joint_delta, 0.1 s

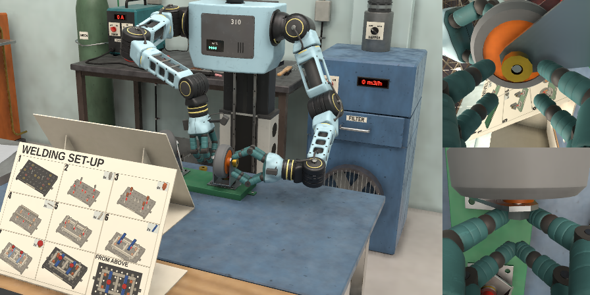R joints 83 3 -105 73 -89 64 -114, 460 86 906, -1 17 -98, 100 8 0, 13, tips 19 -13 130, 19 16 131, -19 4 130, -19 -6 130. L joints 12 28 -10 61 -57 86 66, 471 191 907, 19 -98 2, 11 0 -99, 37, tips 19 26 131, 19 -26 131, -19 -26 131, -19 26 131. Torso joints 764. Base. Camera 1913 783 1495, -86 -38 -33, -41 91 1

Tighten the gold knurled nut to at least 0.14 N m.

R500500500501500500501487t500510496i499483493m500485492r500515492 L510525456497509481849499t500500500i500500500m500500500r500500500 B500500500
